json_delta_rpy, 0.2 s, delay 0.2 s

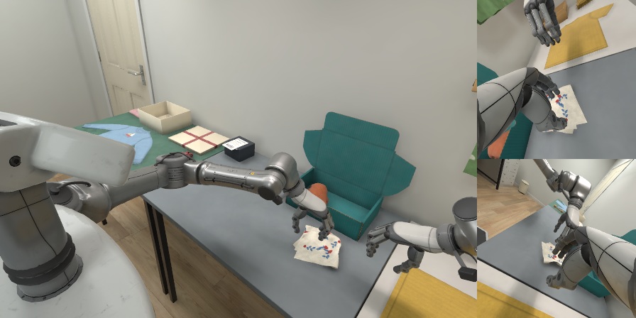R 652 -270 152, 0 21 -98, 1 98 21, 49, tips 13 18 134, 25 84 135, 7 83 135, -12 84 131. L 652 -61 101, 0 0 -100, -47 88 0, 55, tips 13 -15 134, 25 -86 135, 7 -87 136, -12 -87 131. Base. Camera 52 -313 724, 63 58 -51, 68 -73 1

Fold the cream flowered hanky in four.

{"left": {"position": {"x": -0.5, "y": 0.4, "z": -0.1}}}
